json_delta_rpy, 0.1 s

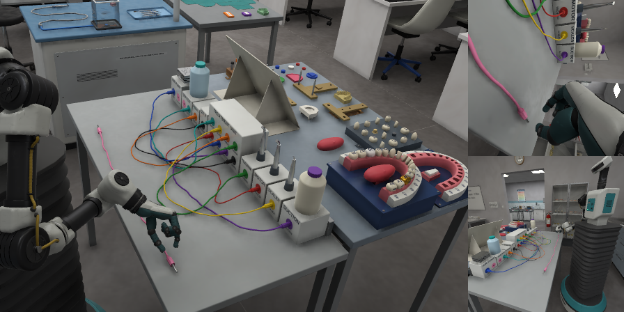R 177 -451 62, -35 -62 -71, 87 -50 0, 13, tips 15 27 124, 15 66 125, 6 43 74, -10 40 66, -21 39 60. Base. Camera -569 -1018 1022, 73 39 -57, 52 -85 9

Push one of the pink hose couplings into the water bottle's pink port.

{"arm": {"position": {"x": -0.1, "y": -0.7, "z": -0.5}}}
